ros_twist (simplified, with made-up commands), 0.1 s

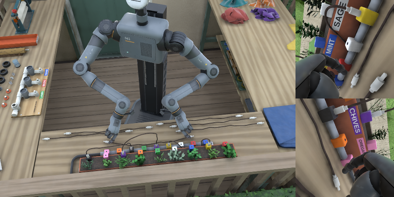R 584 -45 43, 22 -54 -81, 94 34 3, 55, tips 17 -2 124, 28 95 125, 6 44 75, -13 40 66. L 398 406 45, -26 52 -82, -87 -49 -3, 55, tips 16 2 123, 28 -94 125, 6 -44 75, -13 -41 66. Base. Camera 1218 467 1412, -56 -22 -80, -33 94 -3

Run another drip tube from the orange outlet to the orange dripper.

right_twist: {linear: {x: 0.022, y: -0.005, z: 0.001}, angular: {x: 0.01, y: -0.12, z: -0.26}}
right_gripper: {position: 0.054}
right_thumb: {thumb_x: -0.001, thumb_y: 0.011, thumb_z: 0.000}
right_index: {index_x: 0.000, index_y: 0.000, index_z: 0.000}
right_middle: {middle_x: 0.000, middle_y: 0.000, middle_z: 0.000}
right_ring: {ring_x: 0.000, ring_y: 0.000, ring_z: 0.000}
left_twist: {linear: {x: 0.015, y: 0.016, z: -0.011}, angular: {x: -0.05, y: -0.07, z: -0.09}}
left_gripper: {position: 0.053}
left_thumb: {thumb_x: -0.002, thumb_y: -0.017, thumb_z: 0.001}
left_index: {index_x: 0.003, index_y: 0.014, index_z: 0.001}
left_middle: {middle_x: 0.000, middle_y: 0.000, middle_z: 0.000}
left_ring: {ring_x: 0.000, ring_y: 0.000, ring_z: 0.000}
cmd_vel: {linear: {x: 0.000, y: 0.000}, angular: {z: 0.00}}
